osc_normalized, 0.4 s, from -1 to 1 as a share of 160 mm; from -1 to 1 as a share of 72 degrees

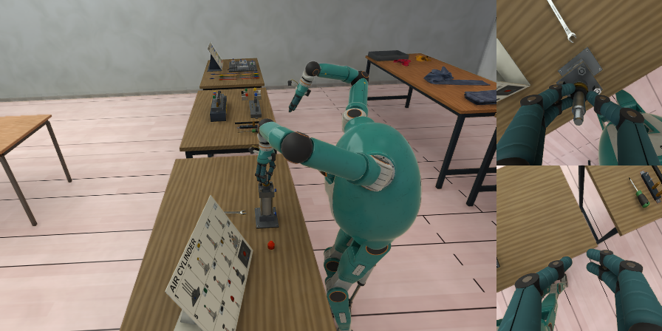R 325 -421 338, 41 -9 -91, -18 -98 1, 21, tips 0 -19 145, 12 19 146, -12 18 147. L 410 91 211, 2 1 -100, -49 -87 -2, 16, tips 0 19 145, 12 -14 146, -12 -15 146. Base. Camera 286 1203 940, 15 -85 -51, -99 -15 -3

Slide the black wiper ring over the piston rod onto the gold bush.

[0.000, 0.000, 0.000, 0.000, 0.000, 0.000, 0.67, 0.000, 0.000, 0.000, 0.000, 0.000, 0.000, 0.000, 0.000, 0.000, -0.005, -0.002, 0.006, 0.000, 0.000, 0.000, 0.60, 0.000, 0.084, 0.019, 0.000, -0.070, 0.014, 0.000, -0.082, 0.020, 0.000, 0.000, 0.000]
